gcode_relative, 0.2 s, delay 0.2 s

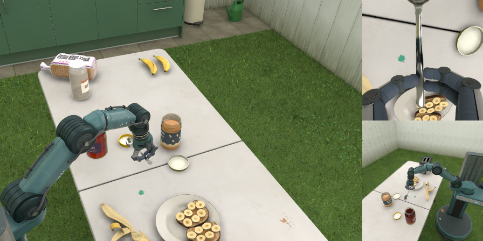R 256 -559 886, 4 -15 -99, 21 -96 16, 4, tips 0 -12 109, 10 7 109, -10 7 109. Camera -642 -191 1901, 66 -37 -65, -44 -90 7

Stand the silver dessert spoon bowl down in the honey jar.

G91 G1 X20.6 Y9.2 Z36.9 A-5.9 B3.3 C7.3 S0.0
